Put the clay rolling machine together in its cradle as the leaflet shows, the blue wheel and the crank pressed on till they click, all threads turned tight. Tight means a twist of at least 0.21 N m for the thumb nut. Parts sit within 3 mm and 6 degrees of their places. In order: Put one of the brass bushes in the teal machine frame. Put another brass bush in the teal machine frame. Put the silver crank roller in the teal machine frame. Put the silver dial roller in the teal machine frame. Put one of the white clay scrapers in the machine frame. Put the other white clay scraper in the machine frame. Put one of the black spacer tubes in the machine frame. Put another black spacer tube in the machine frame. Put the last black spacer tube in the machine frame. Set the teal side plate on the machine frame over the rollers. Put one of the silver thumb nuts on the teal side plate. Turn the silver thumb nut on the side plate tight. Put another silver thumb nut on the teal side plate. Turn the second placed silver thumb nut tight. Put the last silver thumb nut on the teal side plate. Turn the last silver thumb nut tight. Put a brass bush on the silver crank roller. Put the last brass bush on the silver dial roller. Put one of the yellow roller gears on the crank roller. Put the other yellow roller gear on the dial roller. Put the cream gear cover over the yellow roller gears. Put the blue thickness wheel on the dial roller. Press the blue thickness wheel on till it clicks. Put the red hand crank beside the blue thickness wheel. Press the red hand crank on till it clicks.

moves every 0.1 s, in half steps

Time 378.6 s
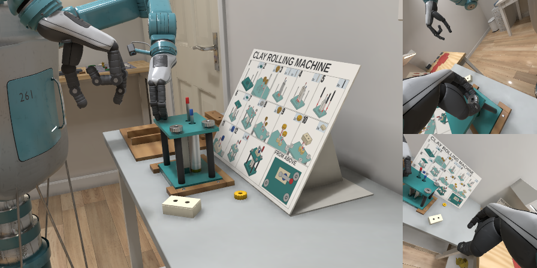C518 R456536413500600500600500508024t515519625i515574625m506543574e386529372 L471564497501600500499500600019t516470624i523436625m507436625e460498589

L503500501501580502500
L504500500500590500500
L504500500500596500500
L504500500501598502500t500475490e520524417
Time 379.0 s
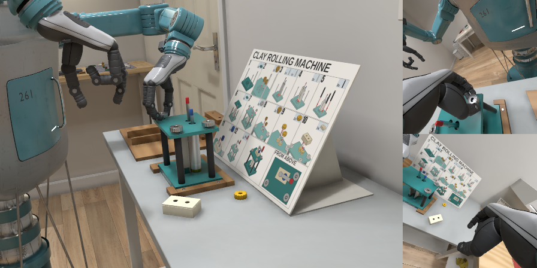C518 R456536413500600500600500508024t515519625i515574625m506543574e386529372 L471564497501600500567500574019t516470624i523436625m507436625e464512581

L503500501501600502500
L502500499501600502500
L502498499501588502500e502492411
L502498499502550499500
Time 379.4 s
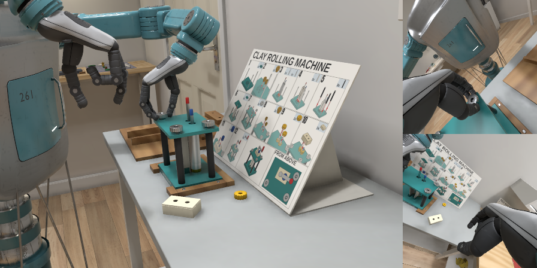C518 R456536413500600500600500508024t515519625i515574625m506543574e386529372 L471564497499600499599501517019t515470624i523436625m507435626e467514562

L502498499502516499500
hold
hold
L502496499t500484495i499509497m499510496
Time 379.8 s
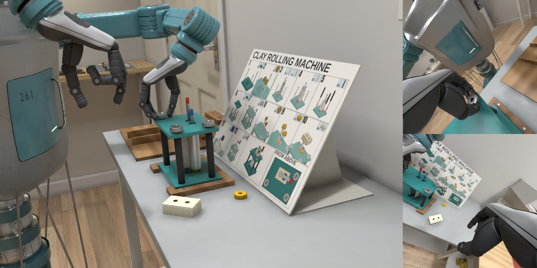C518 R456536413500600500600500508024t515519625i515574625m506543574e386529372 L471564497499600500599501514019t515470624i523436625m507435626e466513559

L502494499502492499500t500496499i500502499m500502499
L502494499502458499500t500501500i500499500m500499500
L500496500500418500500t500501500i499499500m500499500e498490578
L501496502500398500500t500502500i499499500m500499500
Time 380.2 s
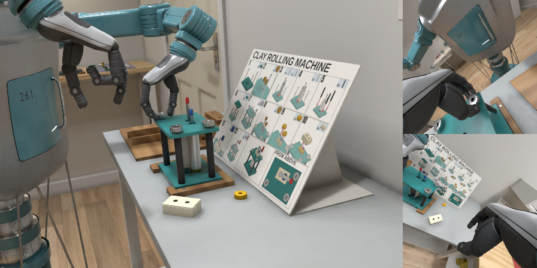C518 R456536413500600500600500508024t515519625i515574625m506543574e386529372 L471564497500600500586500551023t515471624i524433625m506433626e466512568

L501496502500394500500t500502500i500498500m500498500
L500498500500394500500t500505500i500495500m500495499e480472587
L500500500499398503500t500505500i500495500
L497498499498408501500i500496500e478446549
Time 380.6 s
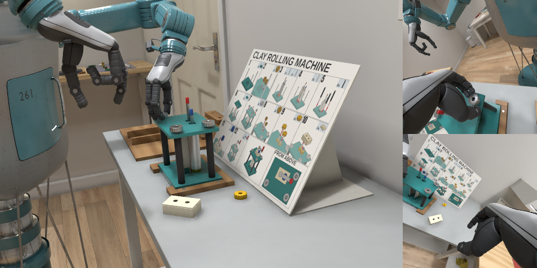C518 R456536413500600500600500508024t515519625i515574625m506543574e386529372 L471564497500600501527499596033t515476624i524428625m506428625e463507586

L497498499498418501500i501500500m500500499e478428528
L499498498498426501500i500501500m500501500
L500500500498434501500e483430489
L498500501501438502500
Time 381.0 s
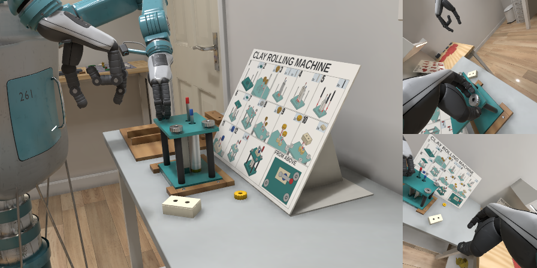C518 R456536413500600500600500508024t515519625i515574625m506543574e386529372 L471563497501600500475500597033t515477624i524428625m506428625e458491588

L498500501501438502500
L499500498500430500500
L499500498500420500500e509496469
L501498497497412499500
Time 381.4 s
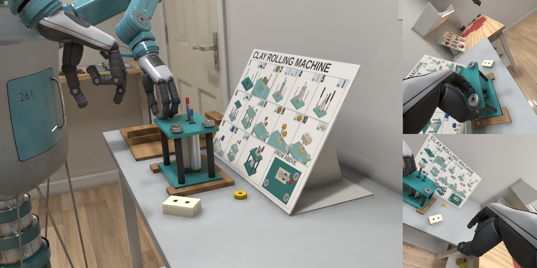C518 R456536413500600500600500508024t515519625i515574625m506543574e386529372 L471563497500600501428499570033t515477624i524428625m506429625e459487583

L501498497497404499500e512492427
L501500497500398500500
L501500497500396500500e505490397
L499502498500396500500
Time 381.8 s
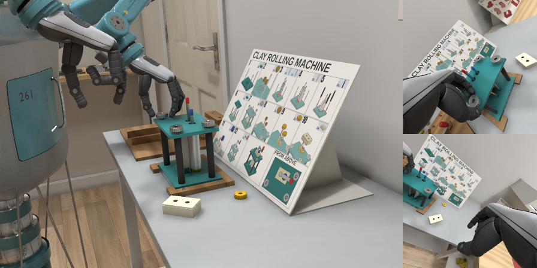C518 R456536413500600500600500508024t515519625i515574625m506543574e386529372 L471563497500600499400500502033t515477624i524428625m506429625e461486565

L500502500500396500500
L499502498501396502500e496512416
L499504498501396502500
L497502499502416499500
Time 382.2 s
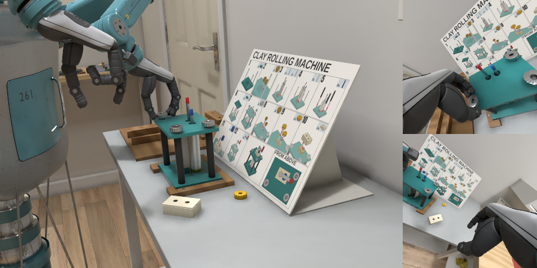C518 R456536413500600500600500508024t515519625i515574625m506543574e386529372 L471564496500600499421499439033t515477624i524428625m506429625e460489547

L498502501502458499500
hold
hold
hold
Lt500497501i500505500m500505500
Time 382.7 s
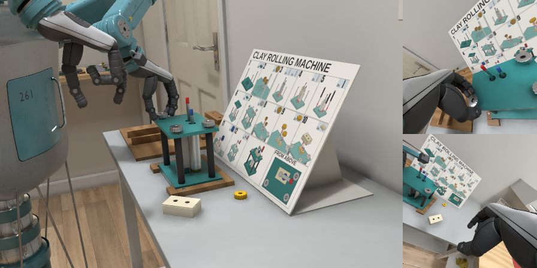C518 R456536413500600500600500508024t515519625i515574625m506543574e386529372 L471564497500600500434500425033t515477624i524428625m506429625e460490544

hold
Lt500496500i500505500m500505500
Lt500495500i500505500m500505500
Lt500495500i500505500m500505500
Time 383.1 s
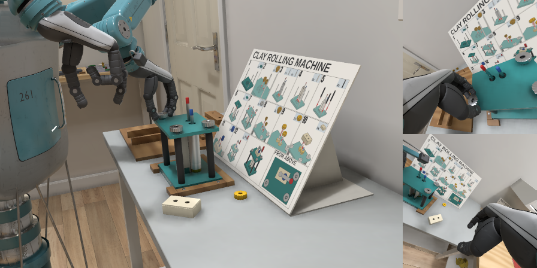C518 R456536413500600500600500508024t515519625i515574625m506543574e386529372 L471564497500600500434500425024t515473625i524434626m506434625e460490544

Lt501500500i500505500m500501500
Lt501491498i499504499m500504498
Lt502479494i499508497m500509496
Lt503470489i498513495m499513494
hold
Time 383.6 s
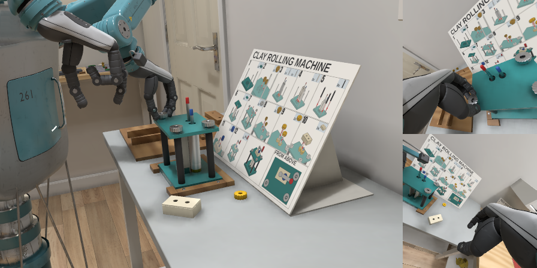C518 R456536413500600500600500508024t515519625i515574625m506543574e386529372 L471564496500600500434500425019t516471624i524437625m506436625e460490544

L502500499500506500500t502471489i498515495m499514494
L502500499500520500500t502472489
L500500500500524500500
L501500502500516500500
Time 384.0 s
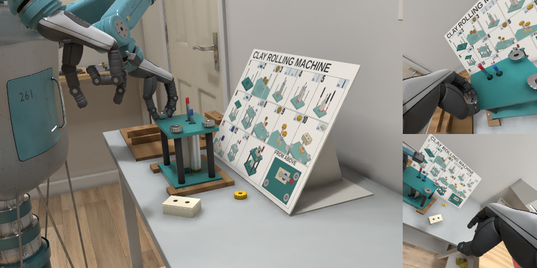C518 R456536413500600500600500508024t515519625i515574625m506543574e386529372 L471564496500600500426500433018t515470624i525437625m505437625e460490546

L501500502500516500500
L500500500500532500500
L501500502500546500500e501486530
L501498502500550500500
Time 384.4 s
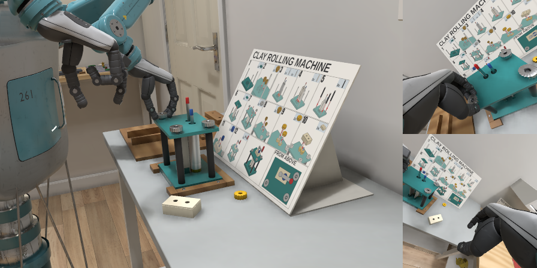C518 R456536413500600500600500508024t515519625i515574625m506543574e386529372 L471564496500600500415500447018t515470624i525437625m505437625e460488550

L501498502500552500500
L501500502500552500500
L501500502500552500500e501490547
L501500502500552500500
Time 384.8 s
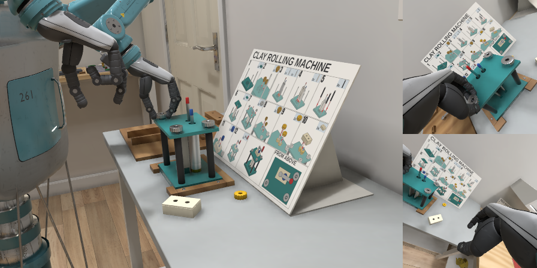C518 R456536413500600500600500508024t515519625i515574625m506543574e386529372 L471564497500600500401500488018t515471624i525437625m505437625e461486558

L503498501500552500500
L503498501500550500500
L503500501500550500500e498500550
L503500501500552500500
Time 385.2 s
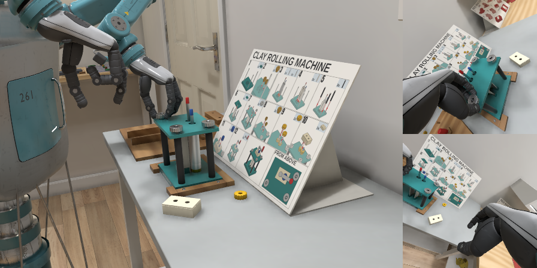C518 R456536413500600500600500508024t515519625i515574625m506543574e386529372 L471564497500600500404500526018t515471624i525437625m505437625e461486569

L503498501498552501500
L503500501499552503500
L503500501500552500500e491500544
L503498501500552500500
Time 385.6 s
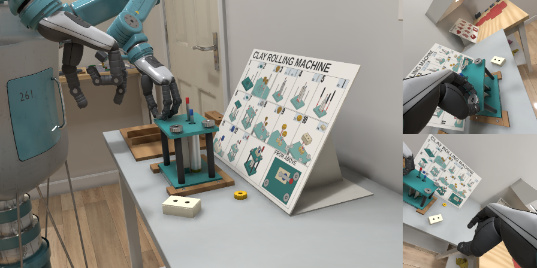C518 R456536413500600500600500508024t515519625i515574625m506543574e386529372 L471564497500600500418500558018t515471624i525437625m505437625e460487579

L503498501500552500500
L503500501500550500500t503472489i496515494m500513495
L501500502501550502500
L501500502501552502500
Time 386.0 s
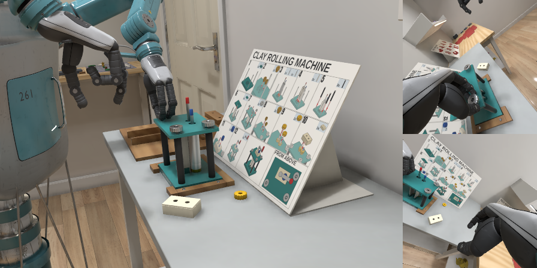C518 R456536413500600500600500508024t515519625i515574625m506543574e386529372 L471564497500600501450500587018t515470624i524436625m506437625e458487585

L503500501500552500500
L503498501498552501500
L503500501498550501500
L504500500501550502500
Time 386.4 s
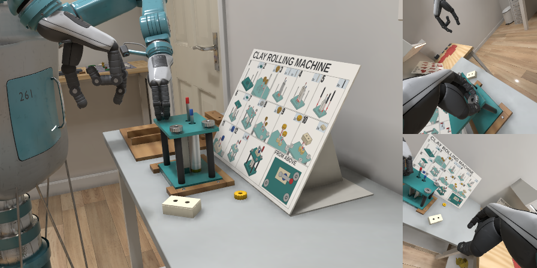C518 R456536413500600500600500508024t515519625i515574625m506543574e386529372 L471564497501600500487500599018t516470624i524436625m506437625e458490587

L503498501501552502500
L503498501500554500500
L503498501500552500500e514542486
L502498499501552502500
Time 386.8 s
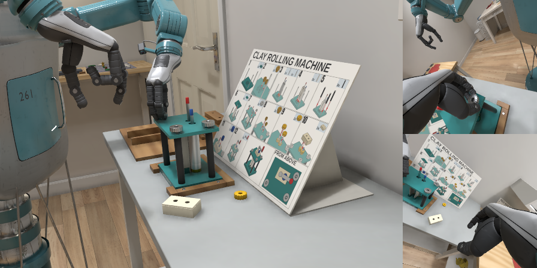C518 R456536413500600500600500508024t515519625i515574625m506543574e386529372 L471564497501600500521500598018t516470624i524436625m506437625e461501587

L502498499501552502500
L502498499499552503500
L502498499500552500500e512520463
L502498499500552500500t501473489i497517494
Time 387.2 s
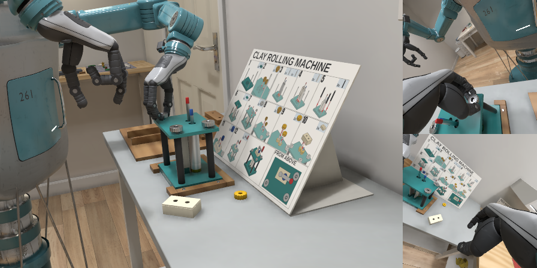C518 R456536413500600500600500508024t515519625i515574625m506543574e386529372 L471564497500600500560500580018t516470624i524436625m506437625e464508580

L502498499501552502500e509506451
L503498501501552502500
L502498499500552500500
L502498499500552500500
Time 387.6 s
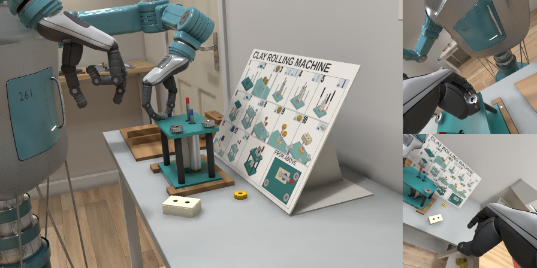C518 R456536413500600500600500508024t515519625i515574625m506543574e386529372 L471564497500600499586500551018t516470624i524436625m506437625e466510570

L502498499502552499500
L502498499502552499500t500474490
L502498499500542500500e500494455
L500498500500522500500
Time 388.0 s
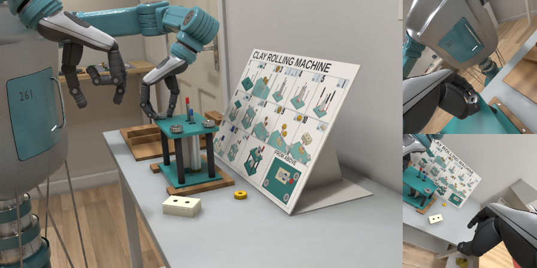C518 R456536413500600500600500508024t515519625i515574625m506543574e386529372 L471564497500600499599500517018t516470624i524435625m505436625e466511560

hold
hold
L503496501t499485495i499510497m500508497
L503494501502494499500t500499500i500501500m500501500
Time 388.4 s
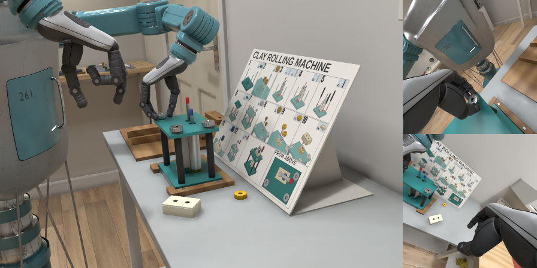C518 R456536413500600500600500508024t515519625i515574625m506543574e386529372 L471564497500600500599500515019t516470624i524435626m505436626e466510559

L503494501502456499500t500501500i500499500m500499500
L501496502500416500500t500501500i499499500m500499500
L501496502498396501500t500502499i499499499m500499499e492486597
L500498500499392503500t500503500i500498500m500499499
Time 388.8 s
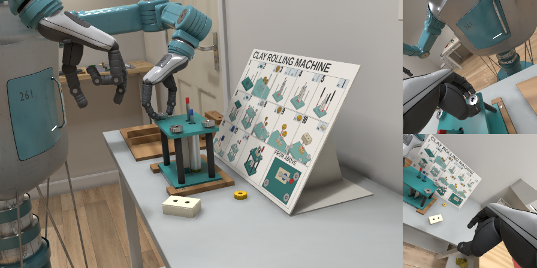C518 R456536413500600500600500508024t515519625i515574625m506543574e386529372 L471563497501600500573499568025t515472624i523432626m505432626e466509573

L500498500501390502500t500506500i500494500m500496499e477460586
L500498500498394501500m501495499
L497498499496410501500m501497500e475432540
L497498499498426501500i500501499
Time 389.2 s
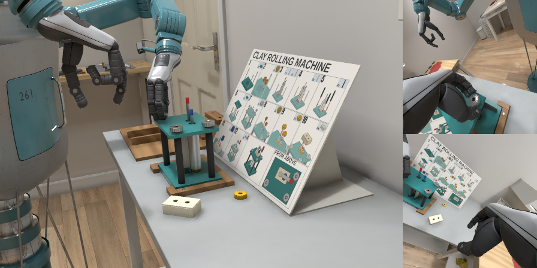C518 R456536413500600500600500508024t515519625i515574625m506543574e386529372 L471563497501600500510500599035t515477624i524427626m506428625e461498587

L499498498500432500500e475410490
L497500499499438503500
L498500501499444503500e481440473
L498500501501448502500i500500501e495482491
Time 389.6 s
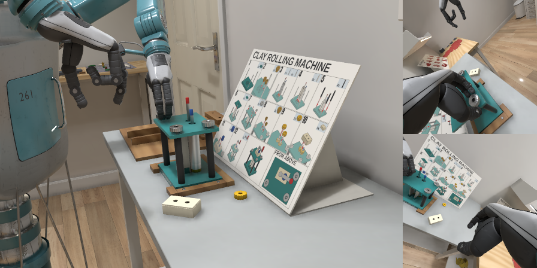C518 R456536413500600500600500508024t515519625i515574625m506543574e386529372 L471563497500600501467499594034t515478624i524429625m506428625e456481583

L500500500500448500500e508520505
L502500499500432500500e521550505
L501500497500410500500
L501502497499396498500
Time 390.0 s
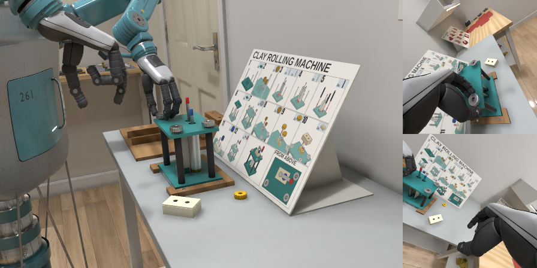C518 R456536413500600500600500508024t515519625i515574625m506543574e386529372 L471564497499600501428499569034t515478624i524428626m506428625e459488582

L501500497499394498500
L499502498499420498500
L500502500500462500500
hold
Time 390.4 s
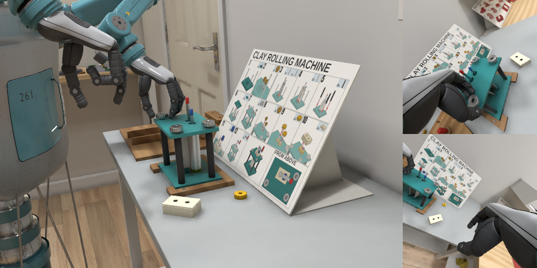C518 R456536413500600500600500508024t515519625i515574625m506543574e386529372 L471564497500600500402500520034t515478624i524429626m506428625e462488569

L500500500500500500500
hold
Li500502500m500501500
Lt500496501i500507500m500505500
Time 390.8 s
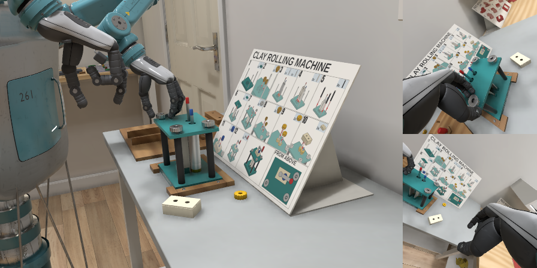C518 R456536413500600500600500508024t515519625i515574625m506543574e386529372 L471564497500600500402500520033t515478624i524430626m506429625e462488568

Lm500505500
Lt500495500i500507500m500505500
Lt500494500i500507500m500505500
Lt500494500i500502500m500505500
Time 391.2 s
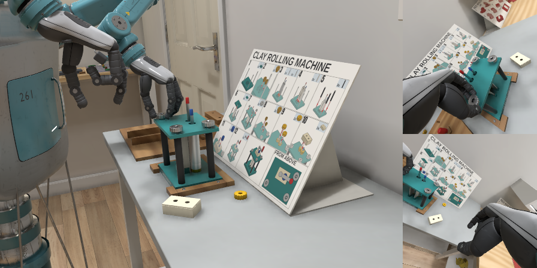C518 R456536413500600500600500508024t515519625i515574625m506543574e386529372 L471564497500600500402500521022t515473625i524436627m506436626e462488568

Lt500499500i500501499m500505500
Lt500492498i499508498m500503499
Lt501481494i498513496m500508496
Lt502477492i498514496m499509495
hold
L500500500500510500500t502479493
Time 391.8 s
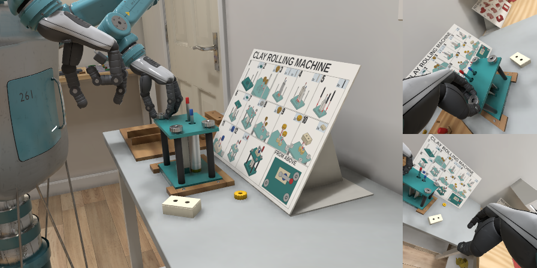C518 R456536413500600500600500508024t515519625i515574625m506543574e386529372 L471564497500600500402500521019t516471624i525438626m506437625e462488568

L500500500500524500500e496498519
L501500502500524500500
Lt501478492i497514495
L500500500500518500500t500475491i497516494m500509496
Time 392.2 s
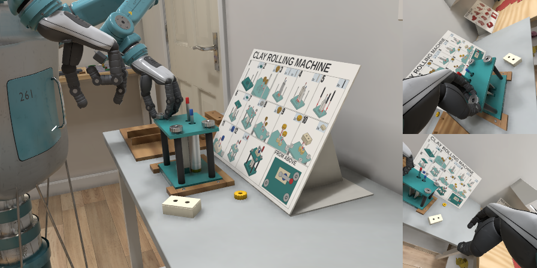C518 R456536413500600500600500508024t515519625i515574625m506543574e386529372 L471564497500600500406500533019t517471624i524437626m505438625e461488572

L500500500500536500500t500473490i497517494m500511496
L501500502500548500500t500471489i497517494m500511495
L500500500500552500500e491500544
L500500500500552500500i497518493
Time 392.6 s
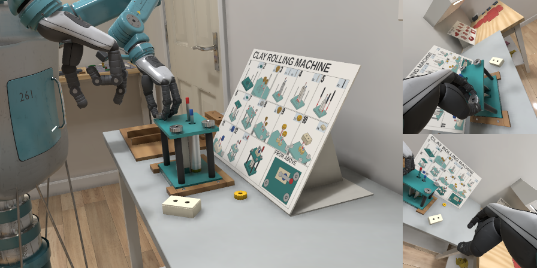C518 R456536413500600500600500508024t515519625i515574625m506543574e386529372 L471564497500600500424500565018t518471624i524437626m505438625e460489580

L501500502500550500500
L501500502500542500500
L498500501500530500500
L498500501500522500500t496472489m500510496
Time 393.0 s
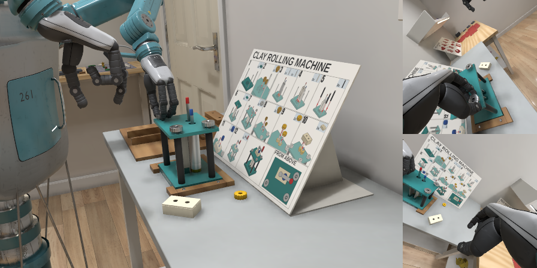C518 R456536413500600500600500508024t515519625i515574625m506543574e386529372 L471564497500600500442500582018t520471624i525437626m505439624e459490585

L498500501500518500500
L498500501502518499500
L500500500500494500500
Lt494473489
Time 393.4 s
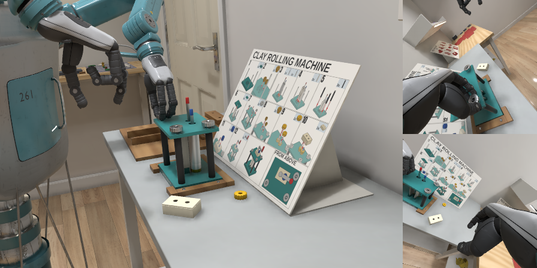C518 R456536413500600500600500508024t515519625i515574625m506543574e386529372 L471564497500600500446500584018t519471624i525437626m505439625e459490586

hold
hold
hold
L501496502500496500500t497486496i498510497m501505498
L501494502502488499500t501500500i500500501m500501500
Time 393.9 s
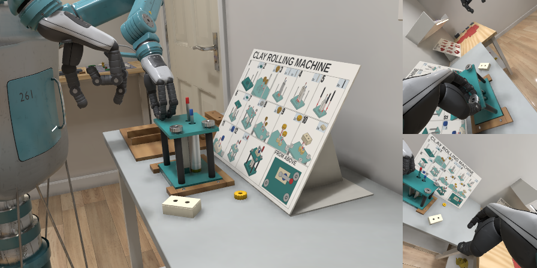C518 R456536413500600500600500508024t515519625i515574625m506543574e386529372 L471564497500600500443500582019t519471624i525436626m505438625e459490586

L498496501502484499500t500501500i500499500m500499500
L498498501500482500500t499501500i500499500m499499500
L499500503495488498500t499501499i500499499m500498499
L499500503491496493500t500502499i500498499m500498499
